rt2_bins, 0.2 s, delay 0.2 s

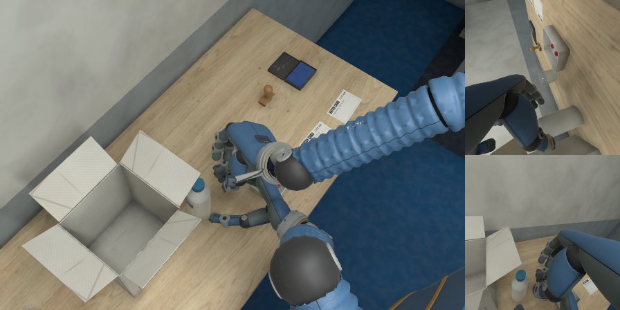R 716 -53 277, 21 21 -95, 72 -69 1, 60, tips 26 32 198, 41 118 200, 11 118 200, -18 64 107. L 714 -38 128, 83 47 -31, -49 87 0, 99, tips 26 -12 198, 37 -138 200, 7 -138 199, -22 -138 194. Camera 417 380 1329, 26 -40 -88, -80 -61 4

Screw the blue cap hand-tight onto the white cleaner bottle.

0 128 128 128 128 128 128 155 128 128 128 128 128 128 128 128 128 128 128 128 128 128 128 128 128 128 90 128 128 128 128 128 128 128 128 128 128 128 128
